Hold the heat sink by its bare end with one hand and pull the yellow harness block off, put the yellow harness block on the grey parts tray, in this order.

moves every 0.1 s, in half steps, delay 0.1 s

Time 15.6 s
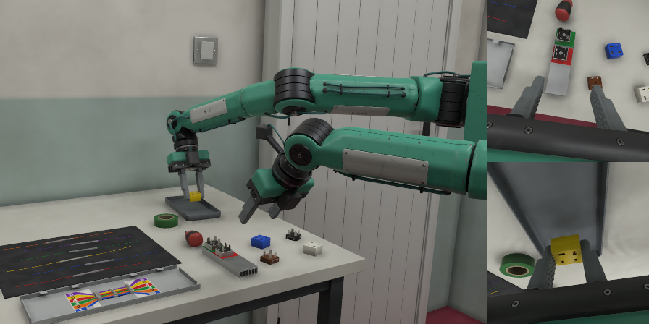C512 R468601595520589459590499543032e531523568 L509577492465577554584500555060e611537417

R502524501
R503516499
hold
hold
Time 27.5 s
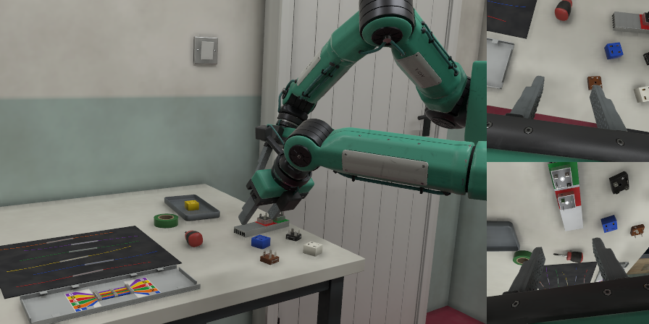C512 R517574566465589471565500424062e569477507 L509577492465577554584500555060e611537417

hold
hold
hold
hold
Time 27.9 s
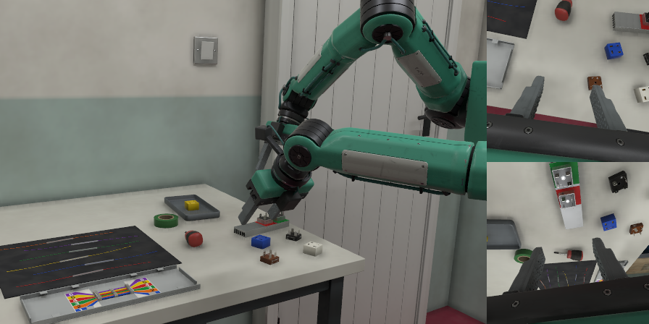C512 R517573566465589471565500424062e569477507 L508577492465577554584500555060e611537417

hold
hold
hold
hold
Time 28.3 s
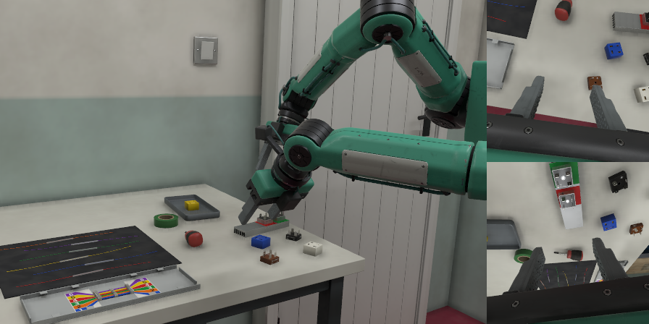C512 R517573566465589471565500424062e569477507 L509577492465577554584500555060e611537417

hold
hold
hold
hold
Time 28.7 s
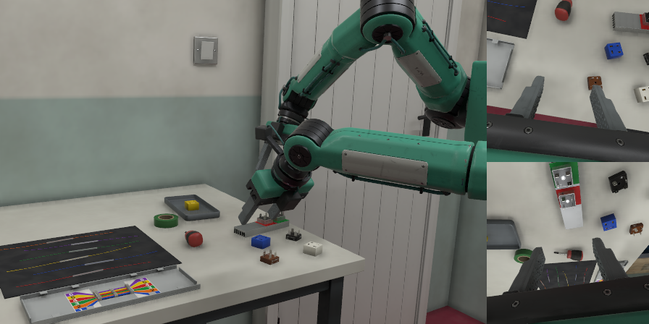C512 R517573566465589471565500424062e569477507 L509577492465577554584500555060e611537417

done
